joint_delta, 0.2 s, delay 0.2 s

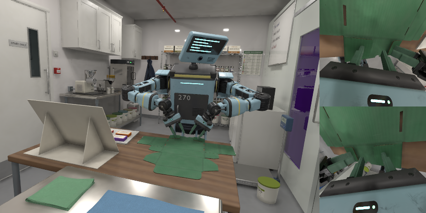R joints 93 39 -95 116 79 -53 76, 399 -44 896, 1 50 -87, 0 -87 -50, 50. L joints 94 41 -95 116 81 -53 73, 400 58 896, 0 -49 -87, 0 -87 49, 50. Torso joints 465. Base. Camera 1628 86 1280, -96 -21 -17, -22 97 4

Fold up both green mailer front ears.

R558496516523537416530499 L560493514518541416530500 B500500500
